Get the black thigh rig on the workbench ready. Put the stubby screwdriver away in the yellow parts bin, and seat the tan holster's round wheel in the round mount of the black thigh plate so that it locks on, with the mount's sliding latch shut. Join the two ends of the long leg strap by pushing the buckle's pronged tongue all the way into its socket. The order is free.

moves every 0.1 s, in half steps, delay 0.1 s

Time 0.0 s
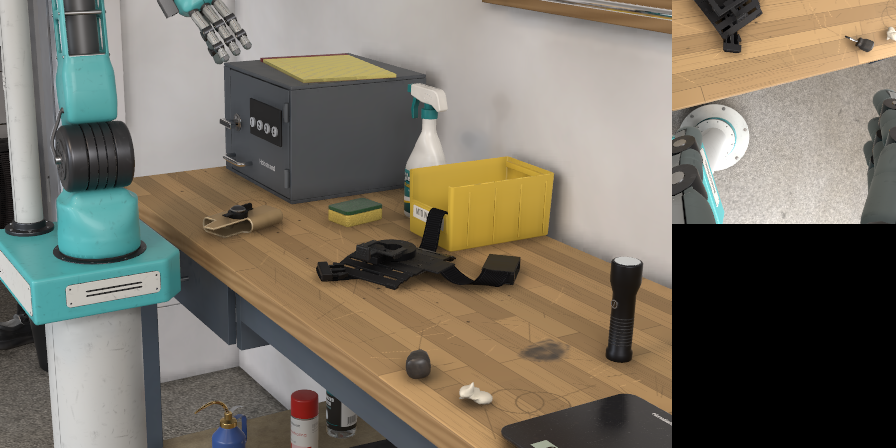C517 R459565680548587491528475407106t500436622i519562623m500562623r481562623

hold
Ri500502499r500502499
Ri500509496r500509496
Ri500512494r500512494
Ri500519488r500519488
Ri500515490r500515490
Ri500511492r500511492
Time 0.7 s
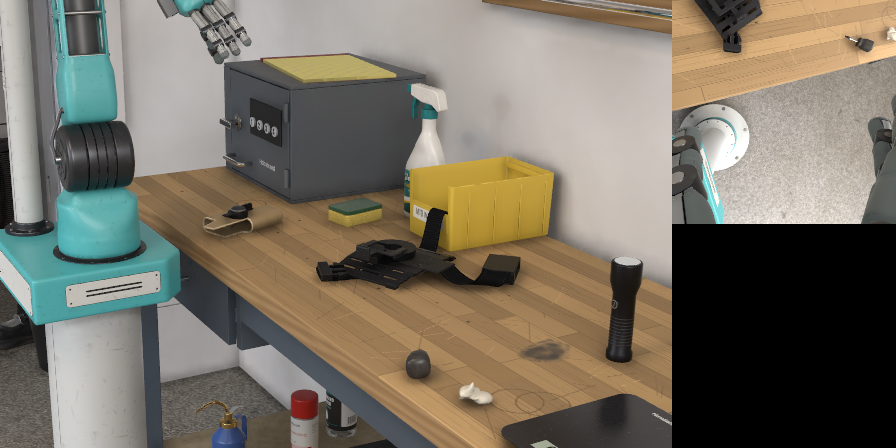C517 R459565680548587491528475407106t500436622i519578615m500562623r481578615

Ri500506495r500506495
hold
hold
R510512501503500500500t500504500m500496500
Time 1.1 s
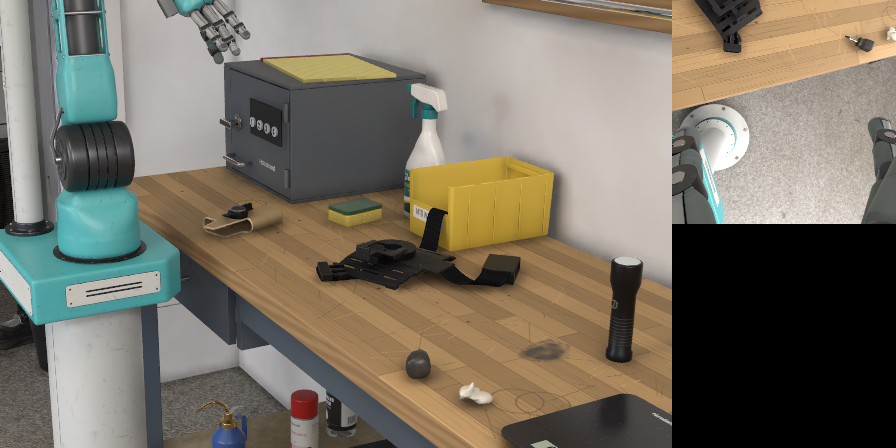C517 R459565680548587491528475407106t500436622i519585610m500562623r481585610

R524530504506502500500t500507500m500493500
R543550505511502500500t500510500m500490500
R558568509514504500500t500511499m500490499
R567578509517504500500t500509499m500490499
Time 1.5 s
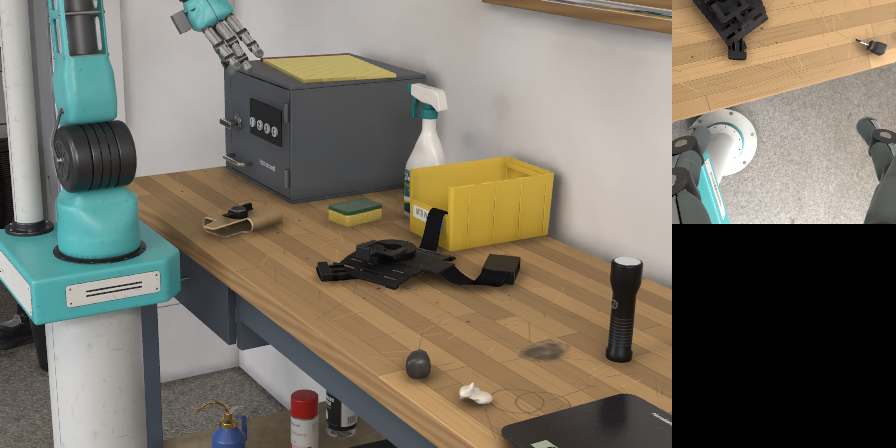C517 R468575681548588497527482405091t500446622i519585610m500552624r481585610

R567580511517504500500t500508500m500490500
R567584511518504501500t500506500m500495500
R564586514517504500500t500506500m500496500
R558590517514502503500t500502501i500501499m500490500r500501499
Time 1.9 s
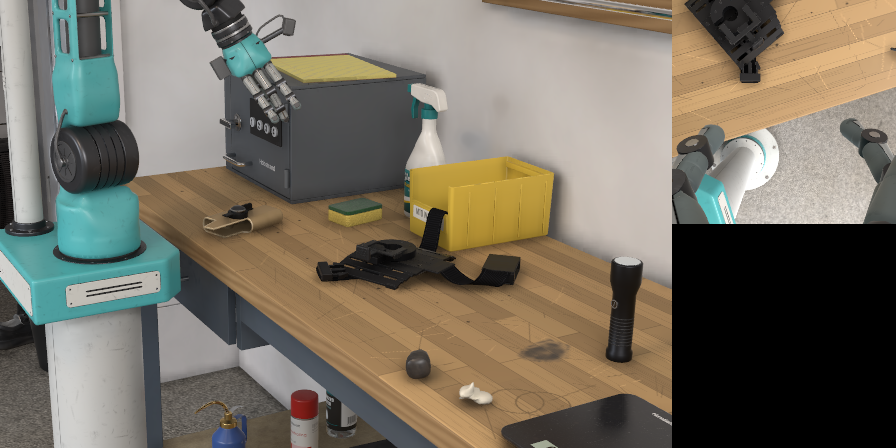C517 R482593684547588506524494403075t500453622i519585610m500543623r481585610

R549592524509502505500t500518500i500499501m500464494r500499501
R537596530504502507500t500499499i500501499m500501500r500501499
R526598533502502510500t500500499
R521600536499500513500t500500499i500502498m500514501r500502498
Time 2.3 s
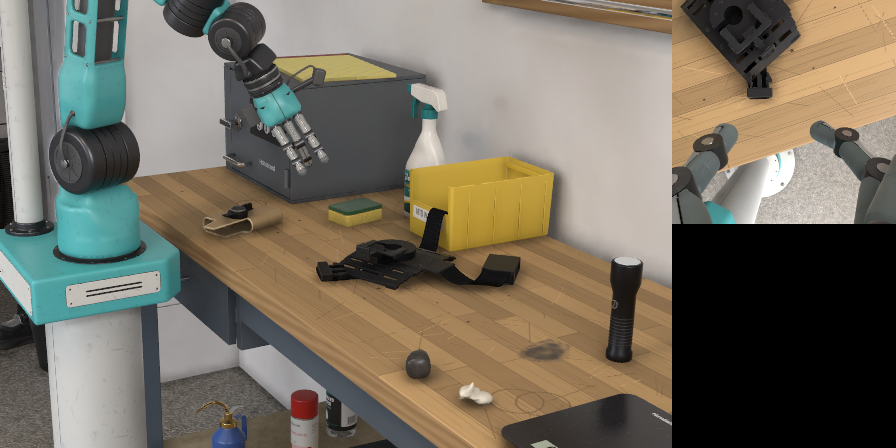C517 R490614690542590510523500403061t500458622i519584610m500533623r481584610

R518600539497498511500t500500499m500507500
R516596538497500511500t500499500m500504500
R515590536497500511500i500503497r500503497
R512574531499500510500t500499500m500502500
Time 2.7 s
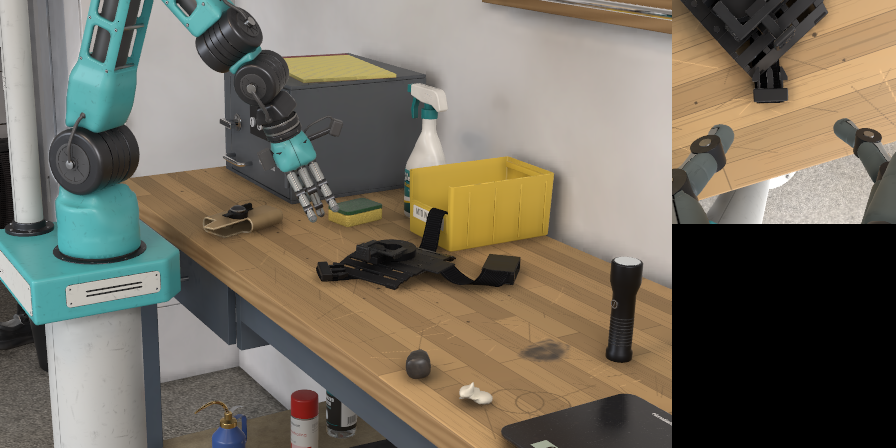C517 R493632697534594508524500403068t500458622i519584610m500540623r481584610

R509554522499500507500
R506530511499500504500
R503512506
hold
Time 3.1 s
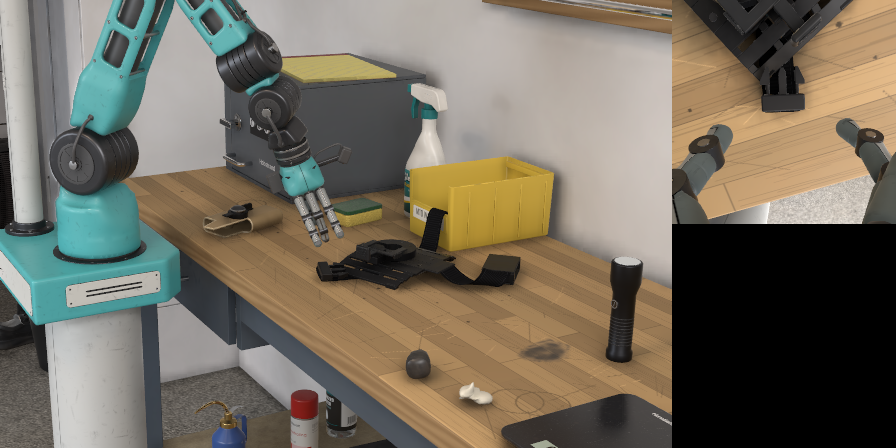C517 R494643701530595507524500403069t500458622i519584610m500541623r481584610

hold
R500502500i500502498r500502498
R501518501504502504500t500503500m500497500
R503538503509502508500t500505500m500492500
R506554503512502511500t500521498i500499500m500468494r500499500
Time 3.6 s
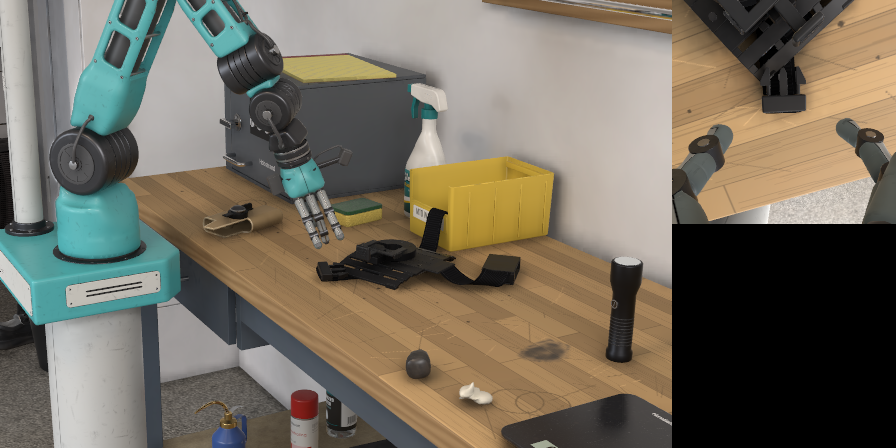C517 R495645701528596509523502403067t500459622i519584610m500540623r481584610

R506558503512502511500t500501500i500502498m500499500r500502498
R506552503509502508500t500498500i500502498r500502498
R504538501i500504496r500504496
R504530501501500501500i500502498m500506500r500502498
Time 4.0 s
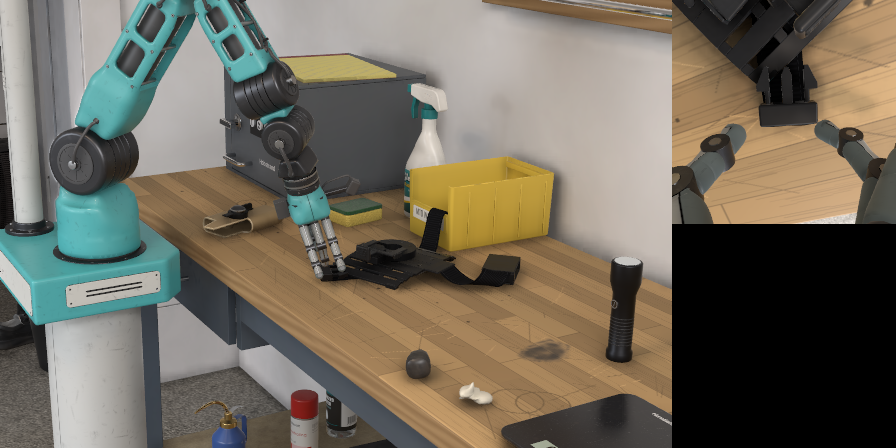C517 R496656702522596515522511403055t500464622i519582612m500533623r481582612

R501526501
R501516501
Ri500502498r500502498
hold
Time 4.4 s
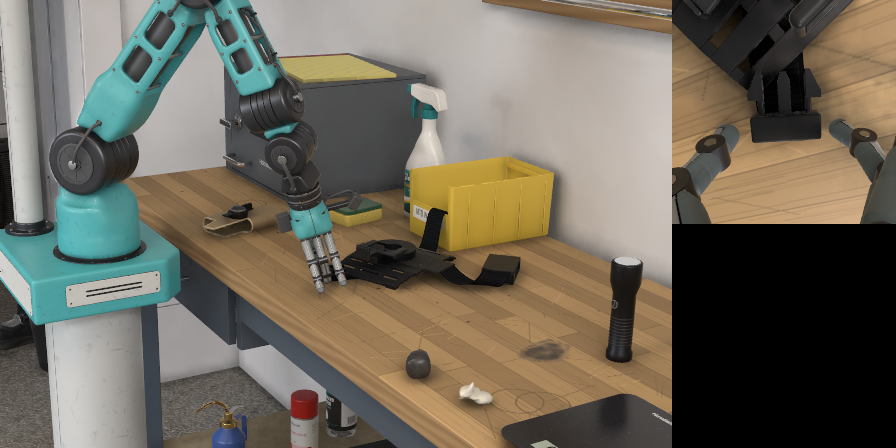C517 R496661702521596516522511403060t500462622i519581613m500536623r481581613

hold
Rt500503500i500506495m500497500r500506495
Rt500504500m500495500
Rt500504500m500495500
Rt500504500m500495500
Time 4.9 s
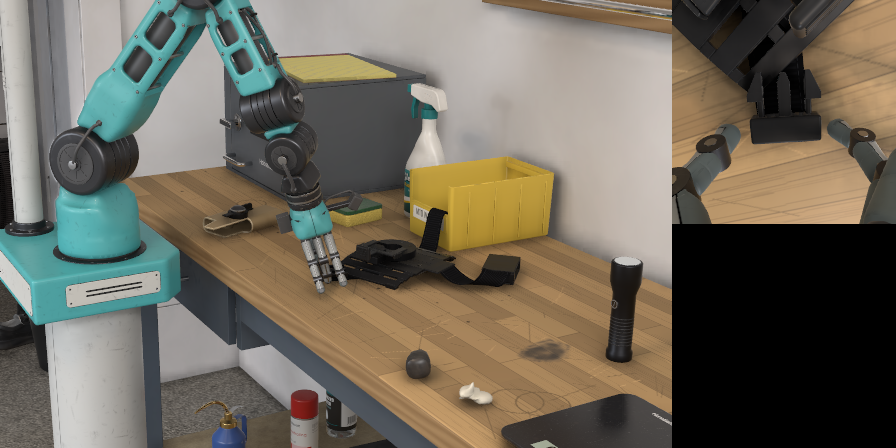C517 R496661702521596516522511403055t500464622i519584610m500534623r481584610

Rt500504500m500495500
Rt500504500m500495500
Rt500505500m500495500
Rt500505500m500495500
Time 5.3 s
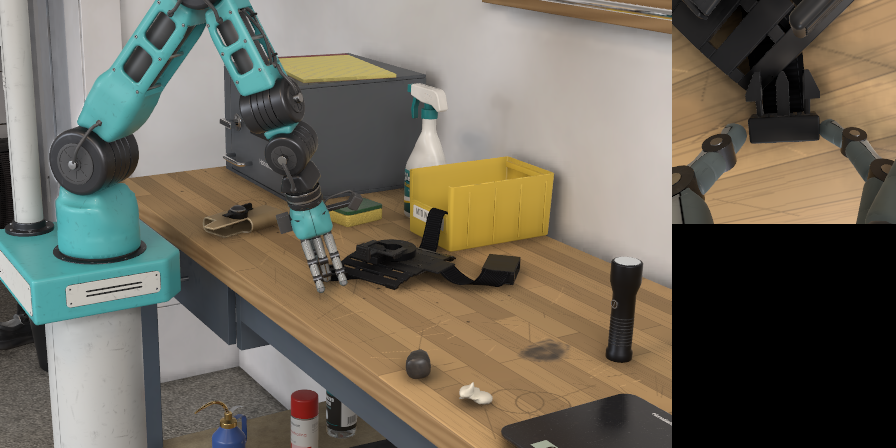C517 R496661702521596516522511403046t500468622i519586609m500528623r481586609

Rt500501500m500499500
Rt500510498i500499501m500484496r500499501
Rt500521494i500497503m500468488r500497503
Rt500529490i500494505m500459480r500494505
Rt500528490i500493505m500461480r500493505
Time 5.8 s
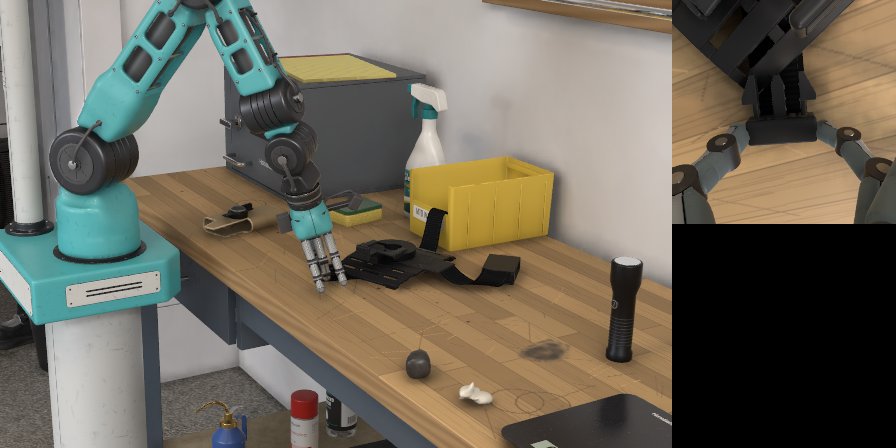C517 R496661702521596516522511403040t500471622i519583611m500525623r481583611

Rt500530489i500494504m500460479r500494504
Rt500529489i500495504r500495504
Ri500494504r500494504
hold
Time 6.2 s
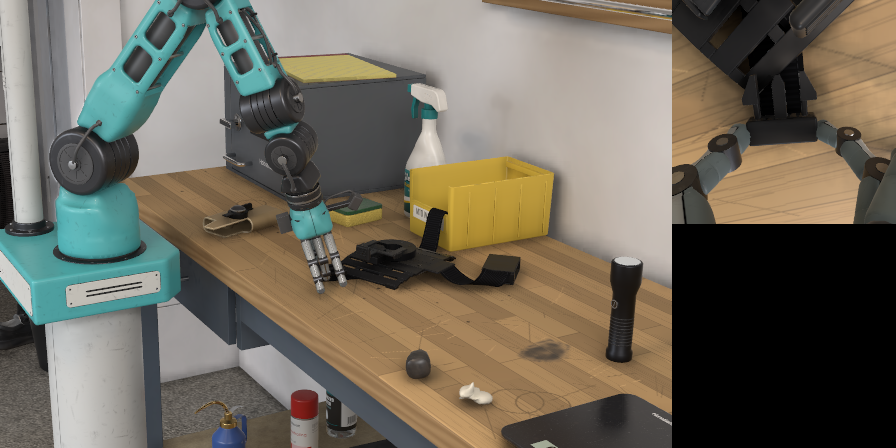C517 R496661702521596516522511403039t500471621i519576616m500525623r481576616

hold
Ri500496502r500496502
Ri500496502r500496502
hold
Ri500496502r500496502
hold
R501488496496496496500
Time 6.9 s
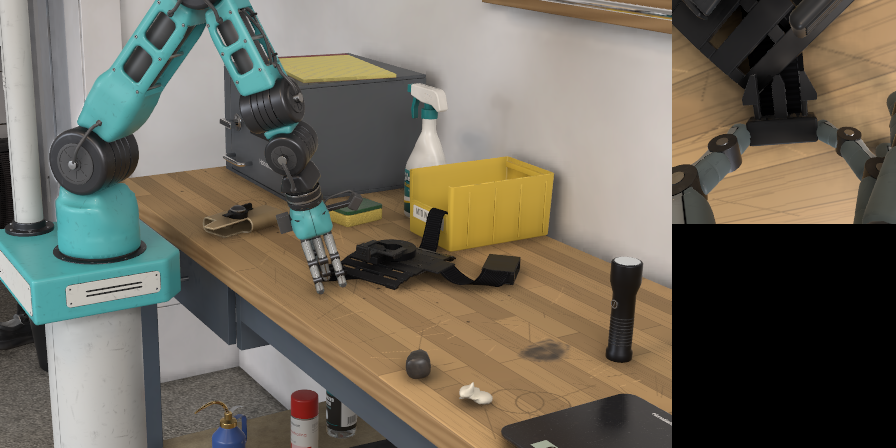C517 R496661702521596516522511403039t500471621i519568621m500525623r481569620

R503468491491490489500i500497501r500497501
R507446487488482486500
R514430483488472483500
R522422483491462486500
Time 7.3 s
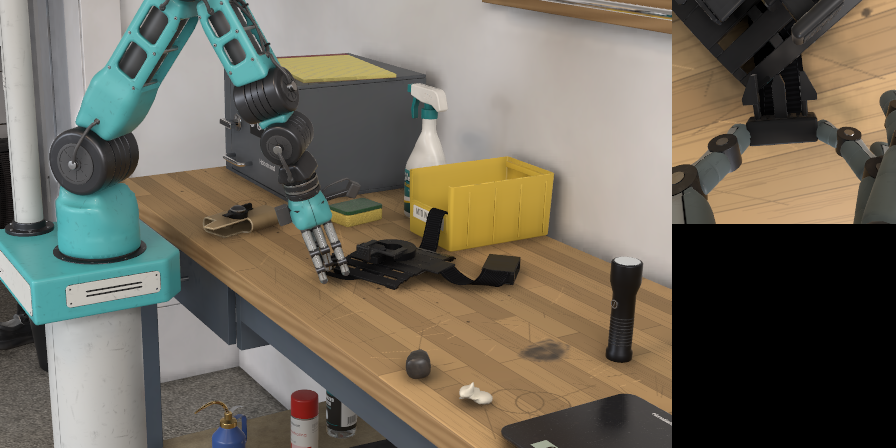C517 R497653700527595512532503405039t500471621i519565622m500525623r481565622

R532422481496456493500
R545430491499452499500
R555444503500448500500
R560470521500454500500
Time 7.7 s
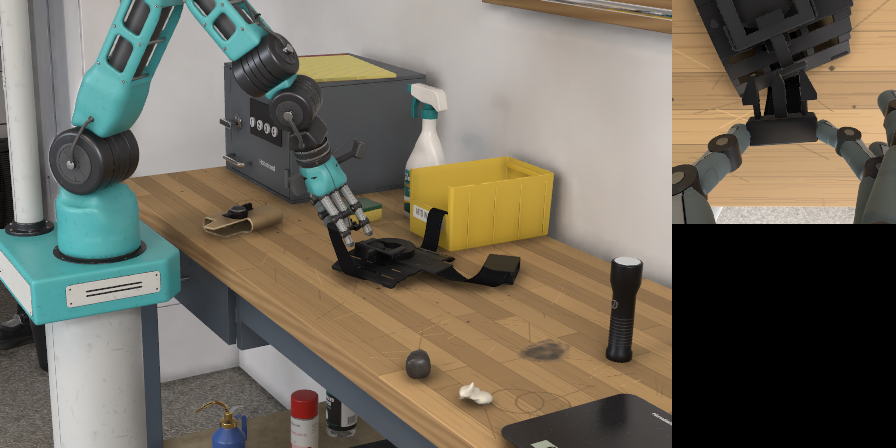C517 R505637698527594519561499421039t500471621i519565622m500525623r481565622

R557506541500466500500
R549526547500478500500
R536526537500486500500
R520516522
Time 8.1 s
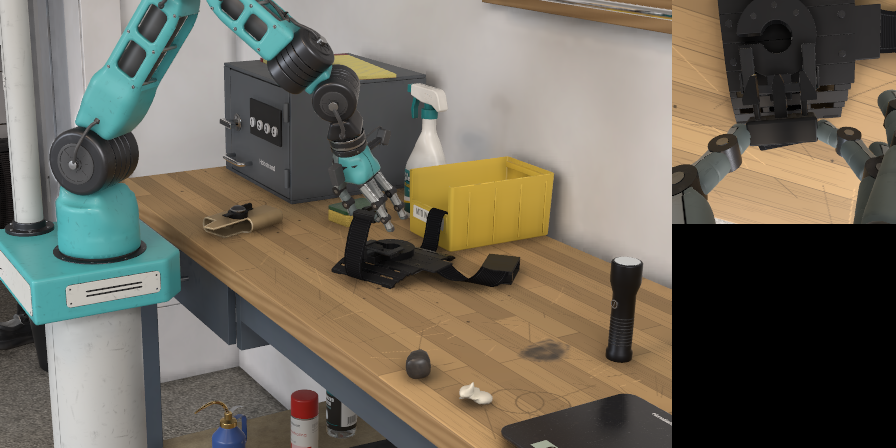C517 R516638706521595524577499437039t500471621i519565622m500525623r481565622

hold
R501502501
hold
hold
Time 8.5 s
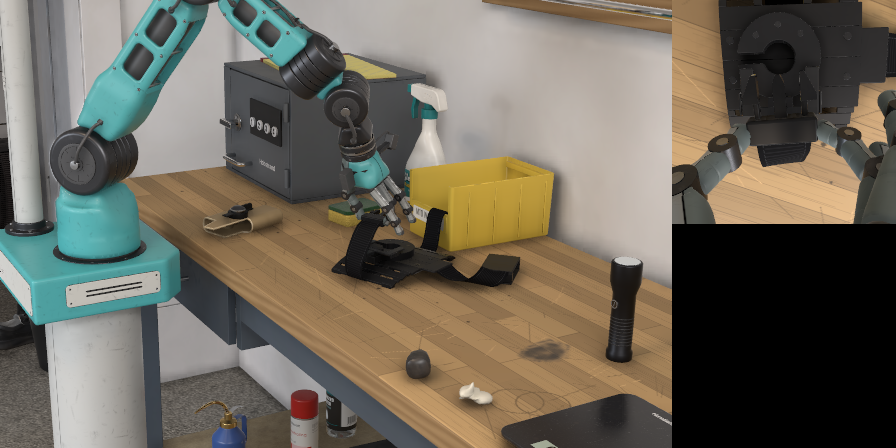C517 R518640708521595525578499438039t500471621i519565622m500525623r481565622

R509518514500504500500
R517534525500510500500
R518542528500510500500
R513540521500508500500
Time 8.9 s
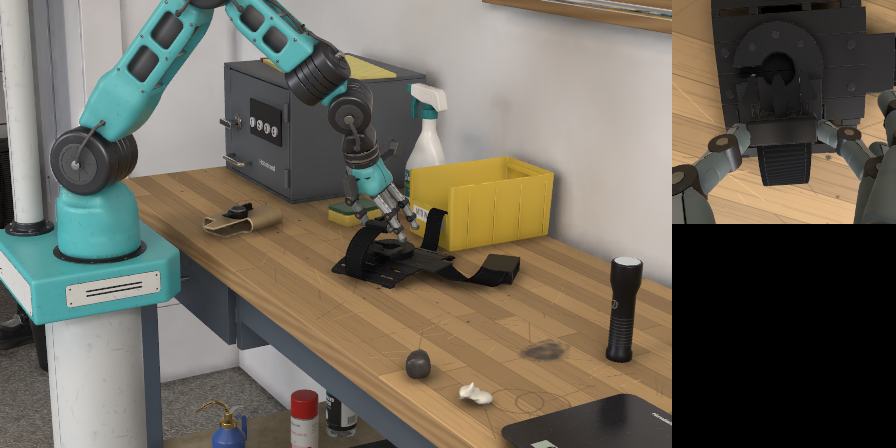C517 R521646711522595524575499434039t500471621i519565622m500525623r481565622

R507536513
R504528504
R501516501
hold
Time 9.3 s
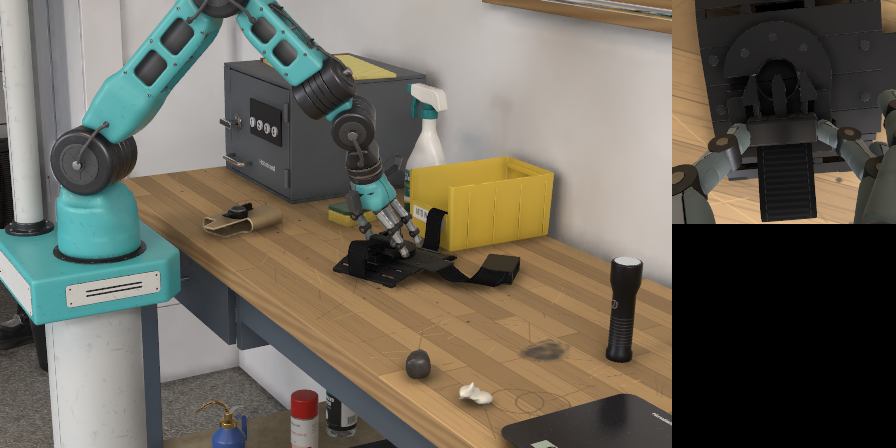C517 R522651713523595523574499433039t500472621i519565622m500525623r481565622

hold
hold
hold
hold
R493482493
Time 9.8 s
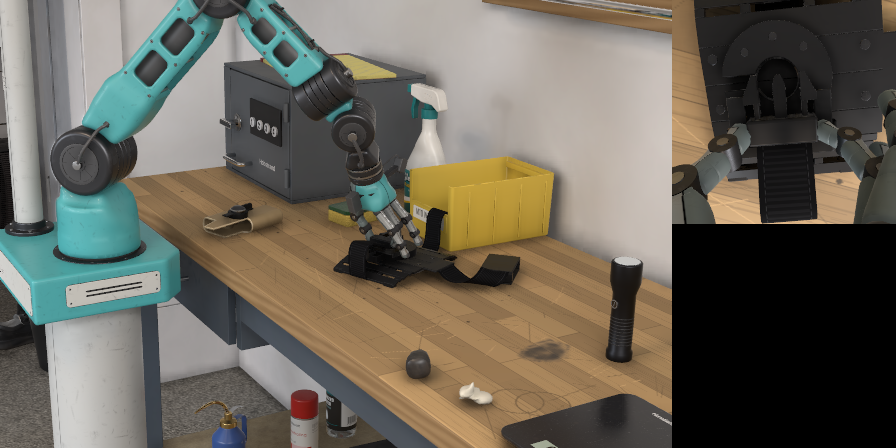C517 R522651713523595523574499433039t500472621i519565622m500525623r481565622

R487460485500502500500
R481440476
R480434472
R477428469
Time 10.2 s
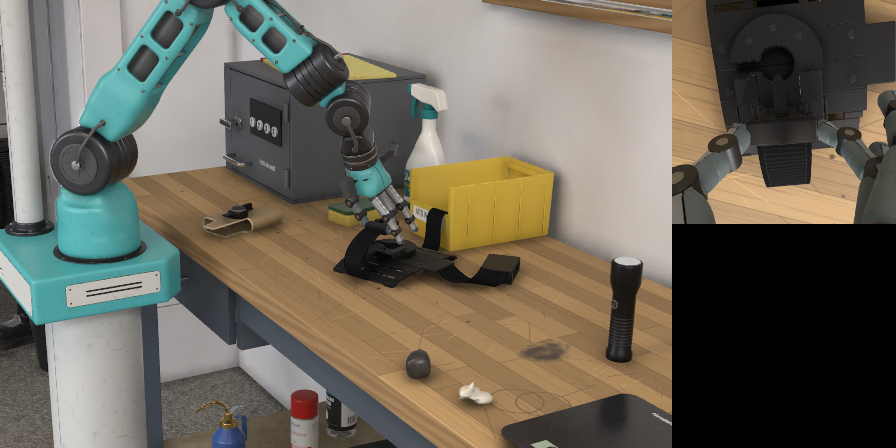C517 R519640709523595523573499432039t500472621i519565622m500525623r481565622

R477428469
R478430471
R485442478
R504490504
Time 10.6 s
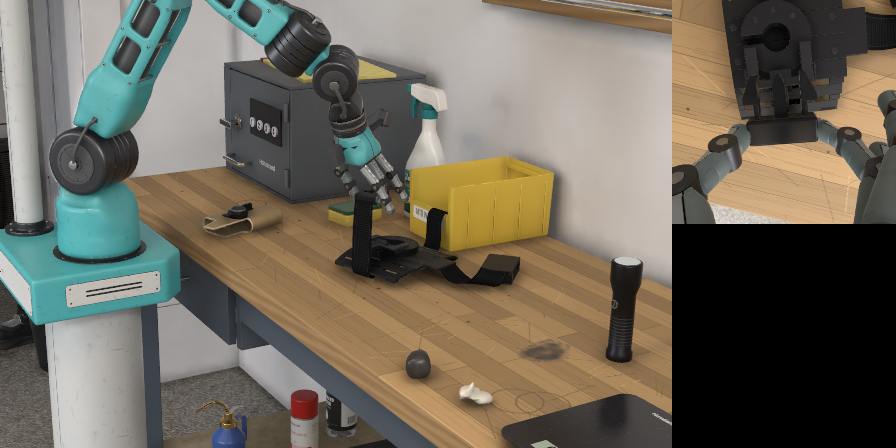C517 R514626703523594523573499432039t500472621i519565622m500525623r481565622

R522534532
R532560545
R529560542
R523562533
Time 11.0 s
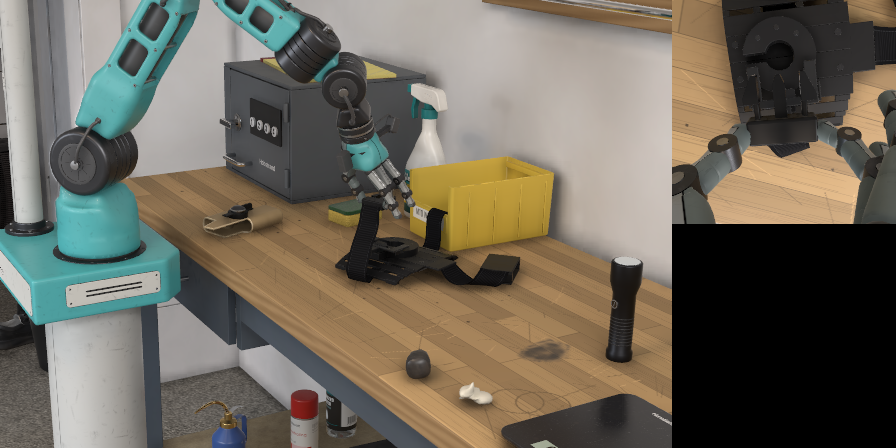C517 R519634709523595523573499432039t500472621i519565622m500525623r481565622

R517556522
R513548515
R509536511
R504520507
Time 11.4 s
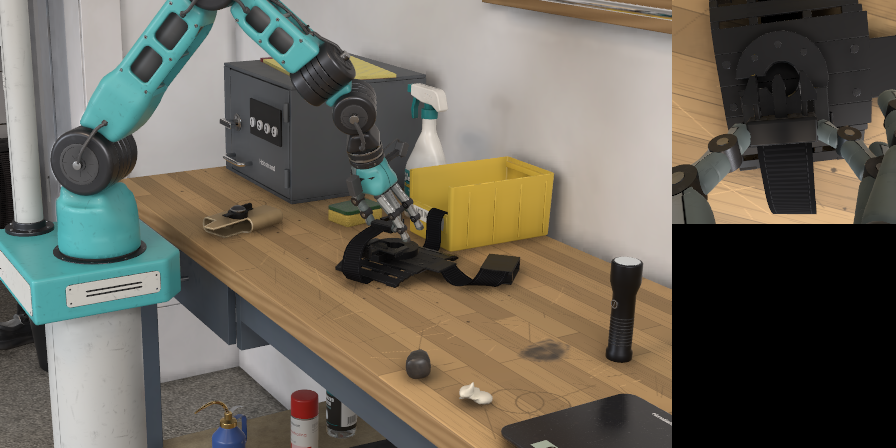C517 R523646714523595523573499432039t500472621i519565622m500525623r481565622

hold
R500500500
hold
R501502501
R504510501
R507520501500498500500
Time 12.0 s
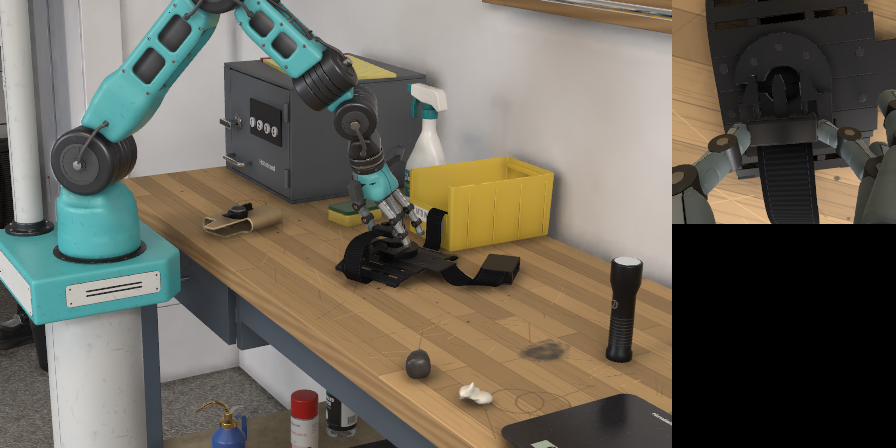C517 R523647715523595523573499432039t500472621i519565622m500525623r481565622

R506524500
R503520500
R500510500
R500504500
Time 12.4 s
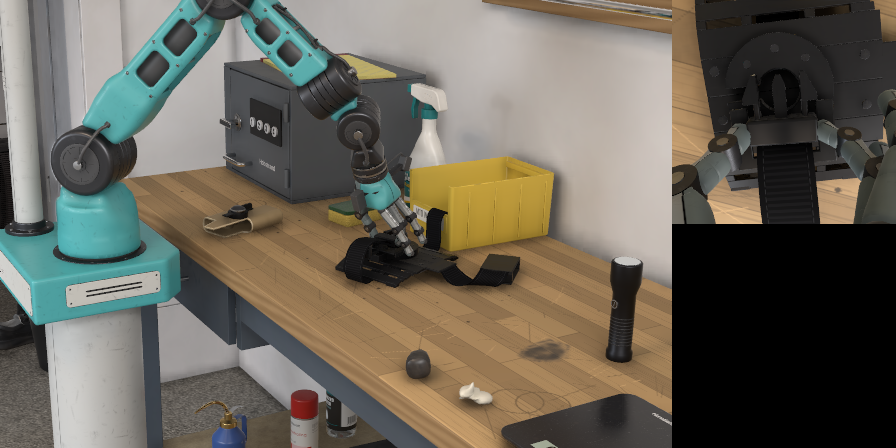C517 R524652715523595523574499433039t500472621i519565622m500525623r481565622

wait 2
Rt500522494m500467487
Rt500508499m500488498
R500500500t500499500m500500501
Rm500500499
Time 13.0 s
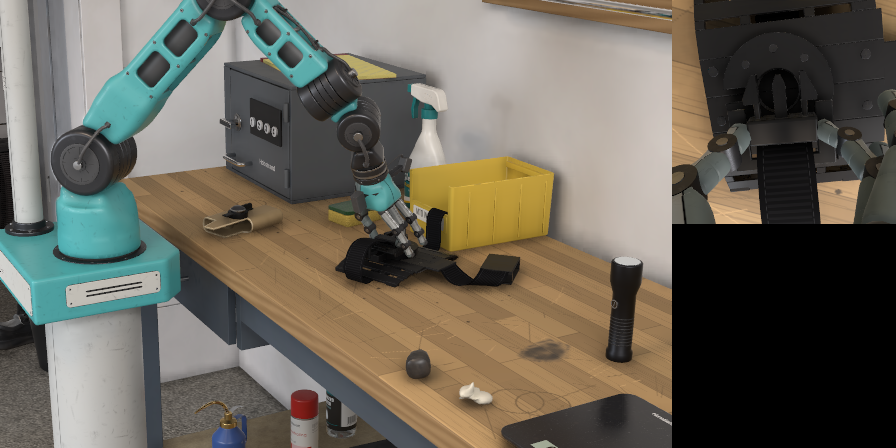C517 R524652715523595523574499433041t500471621i519565622m500527623r481565622

Rt500499500m500500499
Rt500499500
Rt500497500m500502500
Rt500493500i500507497m500507500r500507497
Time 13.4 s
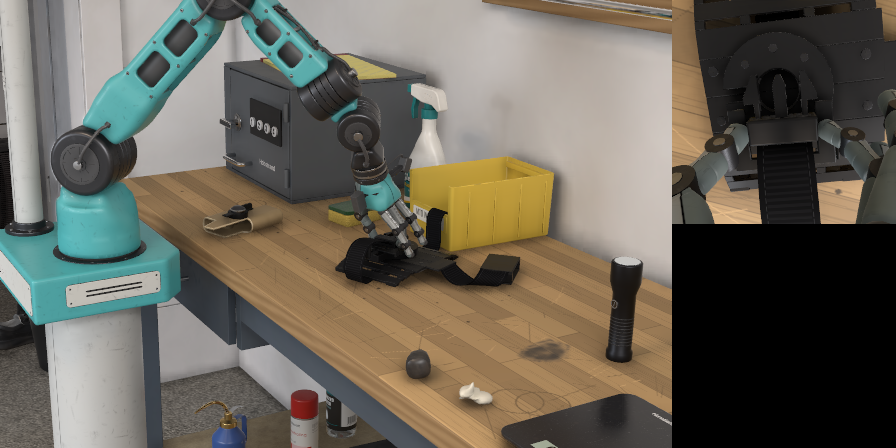C517 R524652715523595523574499433045t500469621i519565622m500528623r481565622

Rt500491500i500512494m500510500r500512494
Rt500491500i500512493m500508500r500512493
Rt500493500i500511493m500503500r500511493
Rt500499500i500510492r500509493
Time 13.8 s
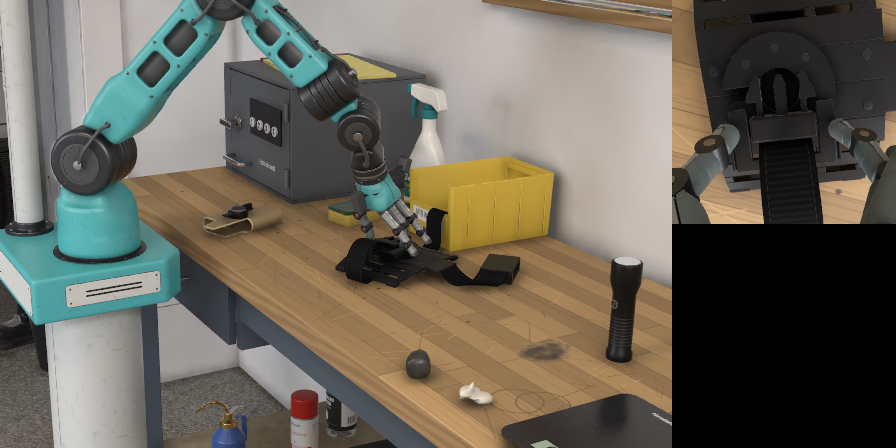C517 R524652715523595523574499433061t500461621i519576616m500537623r481576616

Rt500502500i500508494m500499500r500508494
Rt500503500i500506495
hold
R500498500r500503497
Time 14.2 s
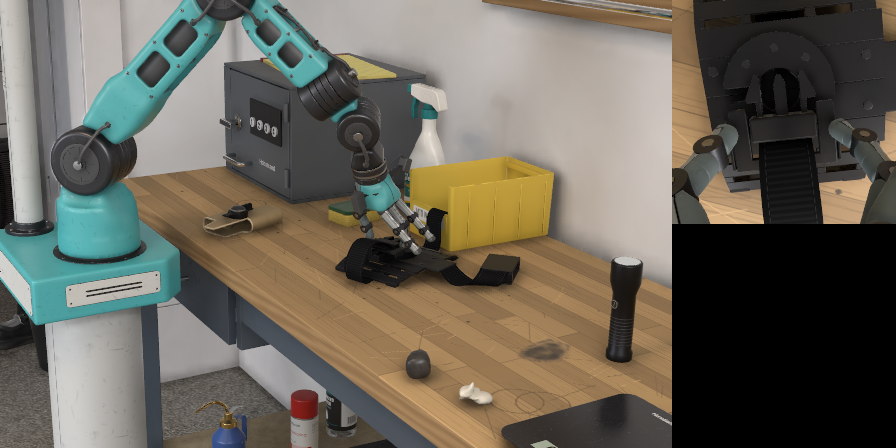C517 R524652715523595523574499433060t500462621i519586609m500536623r481584610

R500496500r500502498
R500482500
R501464501r500503498
R507450507
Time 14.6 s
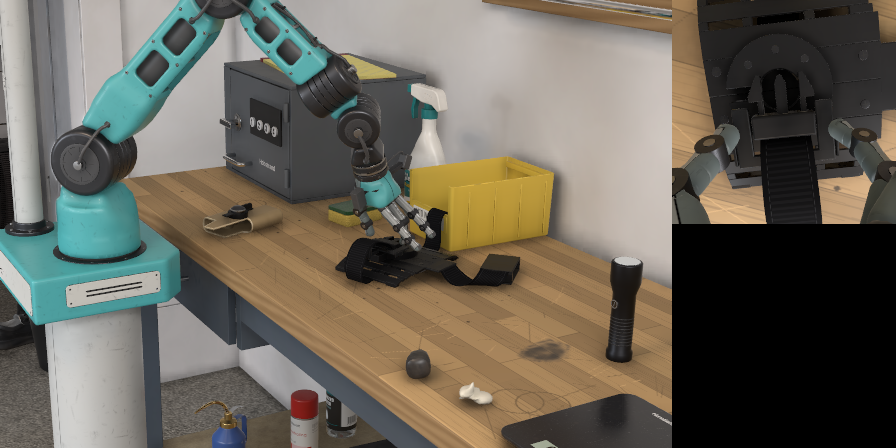C517 R524648715523595523574499433059t500462621i519586608m500536623r481585610

R510448513r500501499
R510458513
R507470510
R504486507
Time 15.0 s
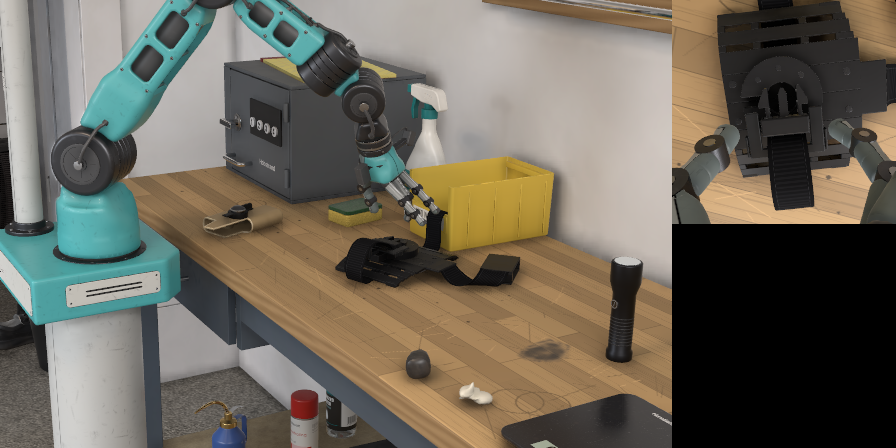C517 R526639717523595523574499433059t500462621i519586608m500536623r481586609

R501494501
hold
hold
Rt500503500i500496503m500497500r500496504
Ri500487510r500487509
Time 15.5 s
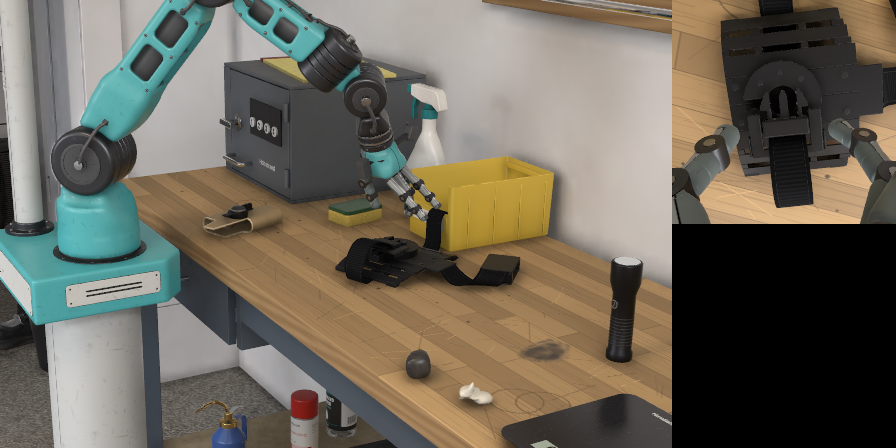C517 R526638717523595523574499433059t500462621i519586608m500536623r481586609

Ri500486510r500486510
Ri500487508
Rr500491505
Ri500493503
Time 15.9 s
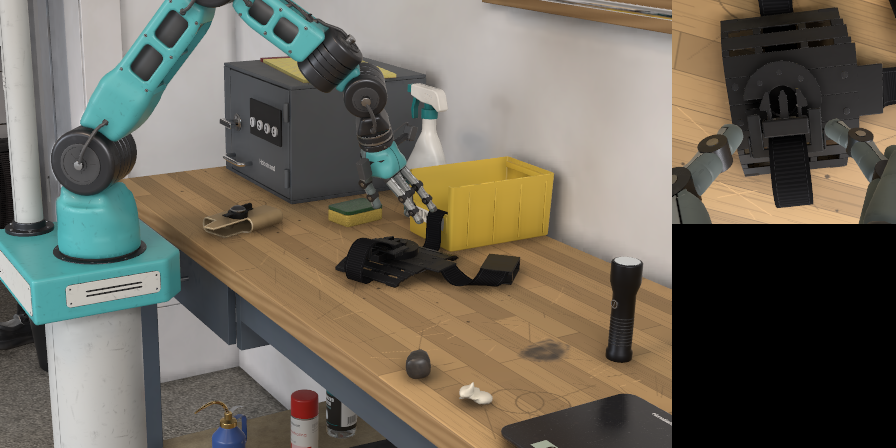C517 R526638717523595523574499433054t500465621i519571619m500534623r481572619

Ri500493503r500495502
Ri500493502r500496501
Ri500494502r500496501
Ri500495501r500496501
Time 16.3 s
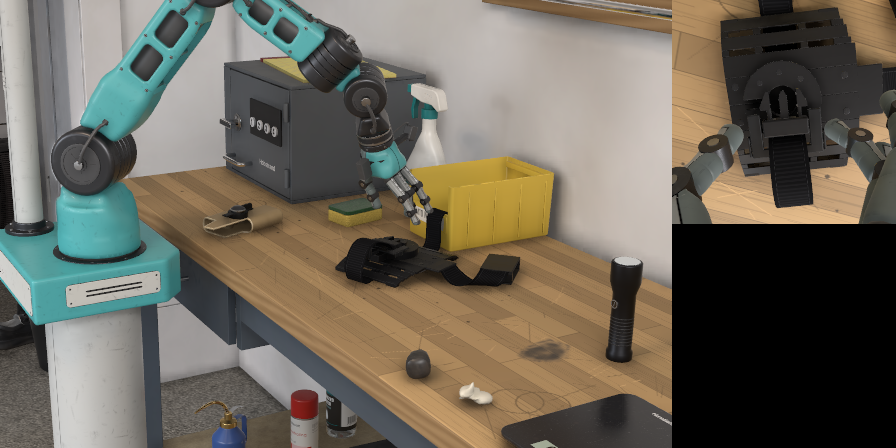C517 R526638717523595523574499433054t500465621i519563622m500534623r481565621

Ri500494501r500495501
Rr500495501
R501500501499496499500t500502500i500499500r500499500
R507492510496480496500i500499500r500499500
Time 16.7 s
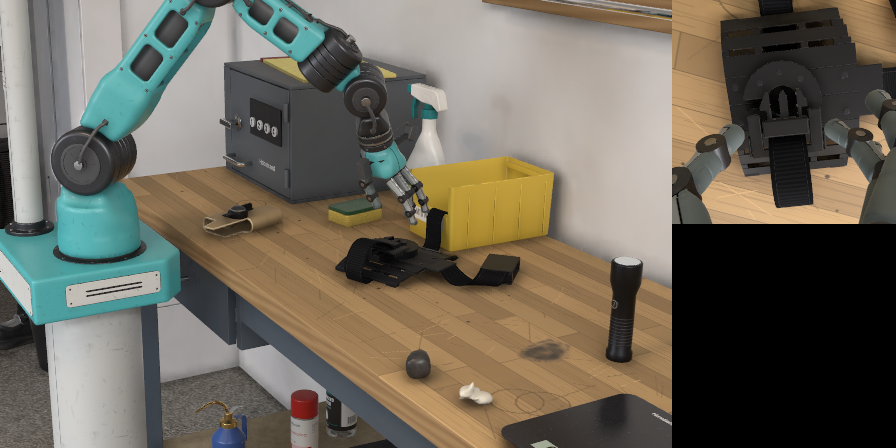C517 R527638718523595523575498433053t500466621i519557623m500534623r481560623

R515484520490462493500i500499500r500499500
R523476531484442488500
R528470538481426485500i500498500r500498500
R531466540478418485500
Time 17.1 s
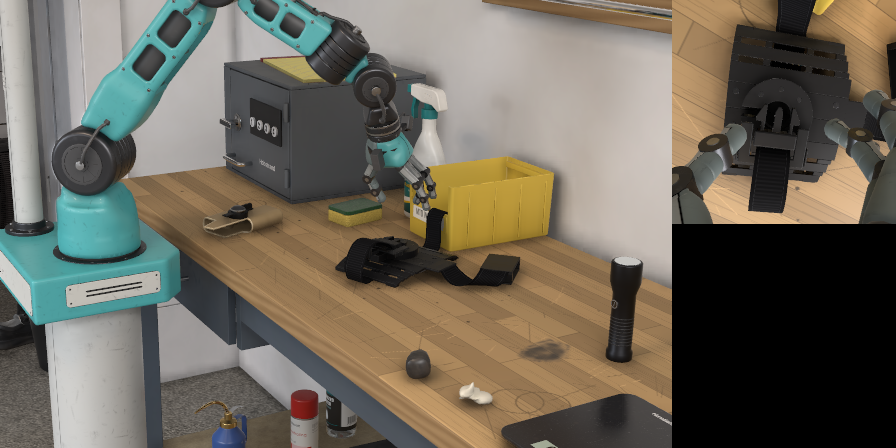C517 R531633723521595522594487468052t500467621i519556623m500534623r481558623

R532464542478416485500r500498500
R532464542480416483500i500498500r500498500
R531468540480416483500r500498500
R532474542480416483500r500498500
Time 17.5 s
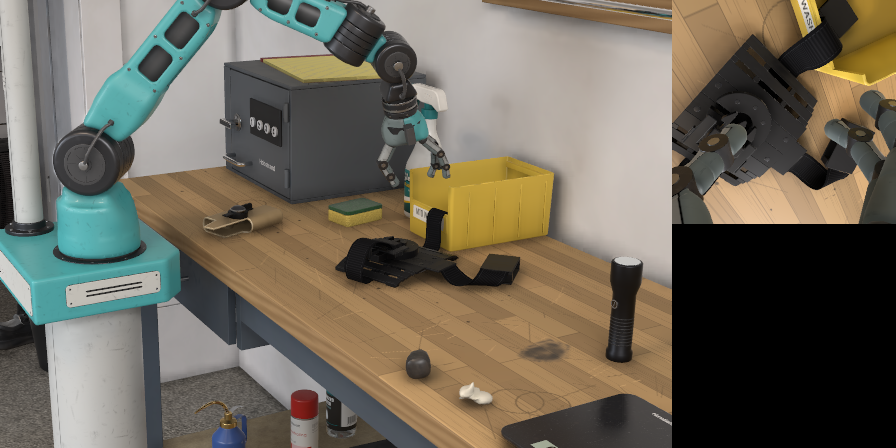C517 R538626732519596520592476531052t500467621i519553623m500534623r481556623

R532480542481416485500r500498500
R533492540481414485500r500498500
R533502540483414486500
R533510540484414488500t500499500
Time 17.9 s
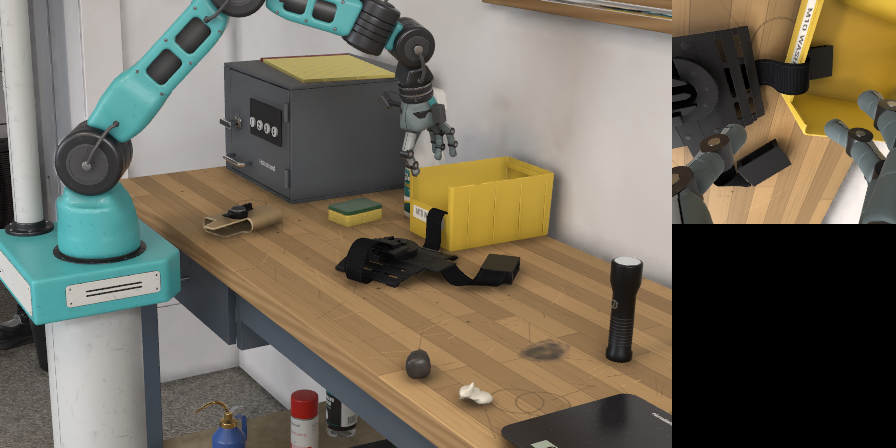C517 R545624741517597518553476581052t500467621i519553623m500534623r481553623

R533512540486414489500
R536514540486414489500
R536516540486414486500
R535516539486414486500
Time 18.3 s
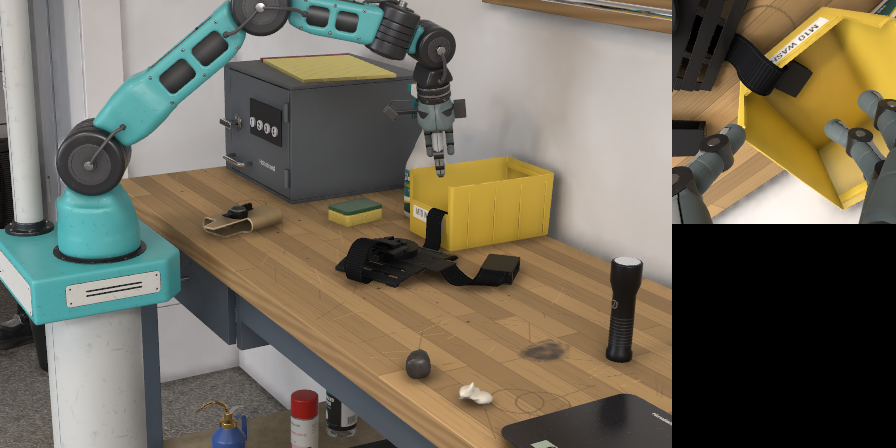C517 R552627750513598517493484598052t500467621i519553623m500534623r481553623

R533514540484414488500
R533514538486418489500
R530514538487424490500
R525512526490442493500
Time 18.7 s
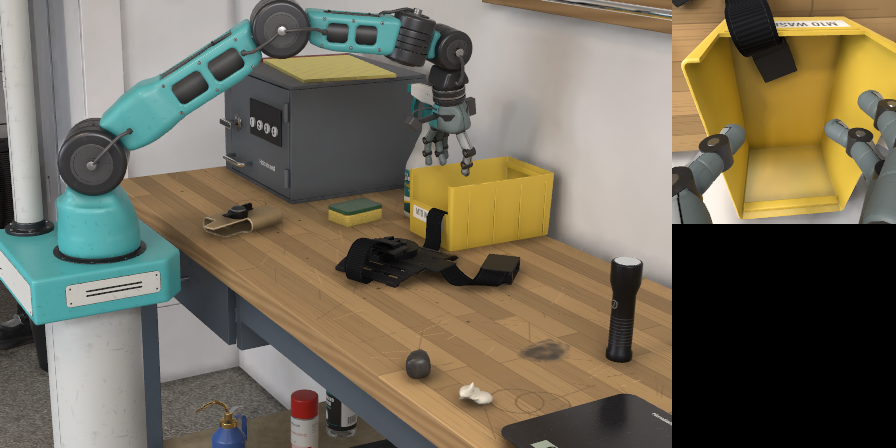C517 R559630758511598514437496578052t500467621i519553623m500534623r481553623

R516506521493460493500
R509502508496478496500
hold
hold
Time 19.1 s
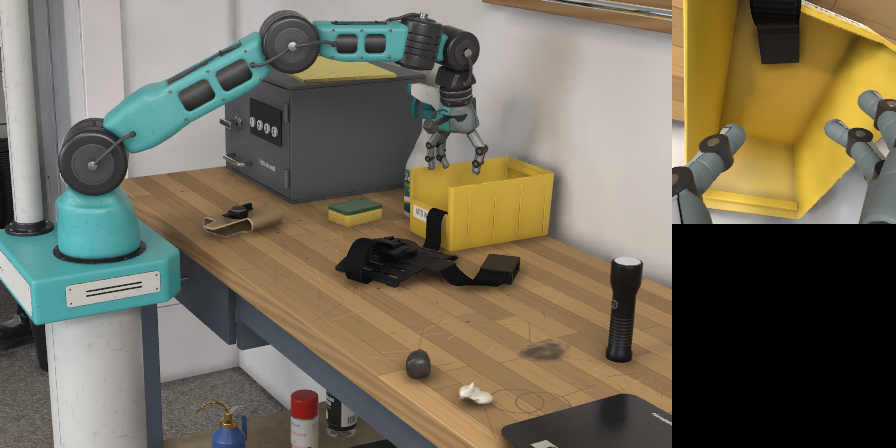C517 R561631760511599513423500564052t500467621i519553623m500534623r481553623

R500500500
R500504500
R500524500499502501500
R500546503497504503500
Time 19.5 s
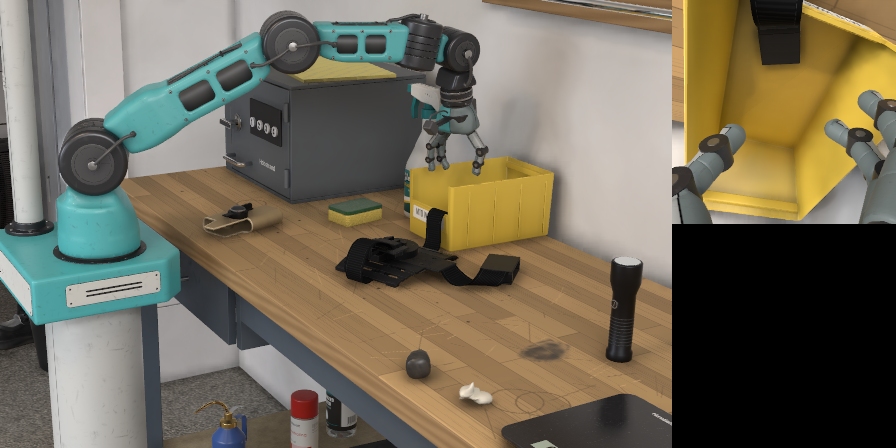C517 R561632760511599513424500565052t500467621i519553623m500534623r481553623

R501564504496504504500
R503570503496502504500
R503572500496502504500
R503568500
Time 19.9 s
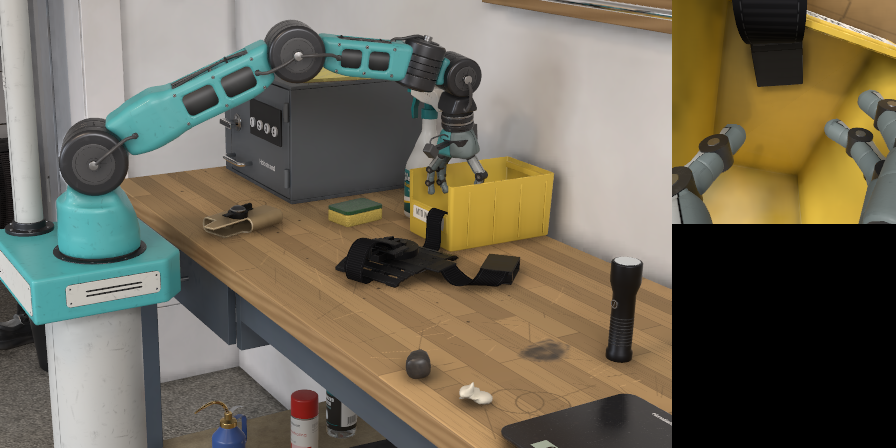C517 R561645761508599510425500566052t500467621i519553623m500534623r481553623

R501556501497500503500
R501540501
R501522501
hold
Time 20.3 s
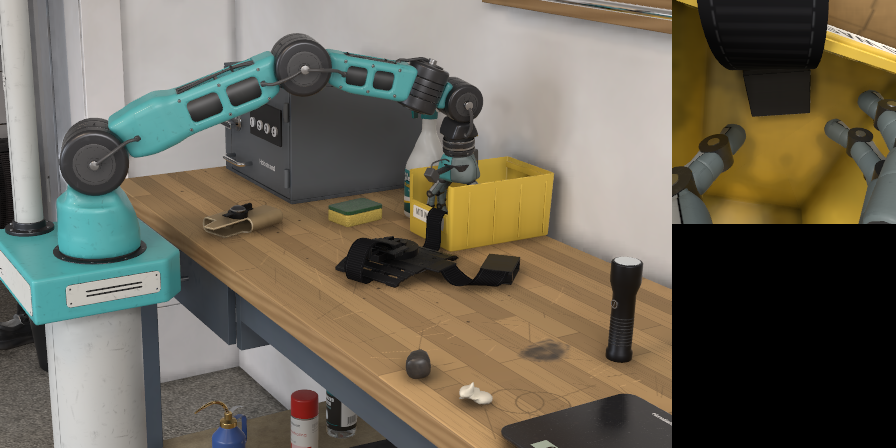C517 R562655761507599508425500566052t500467621i519553623m500534623r481553623

hold
hold
R503510500496500504500
R504520499493500507500
R504526499493500510500
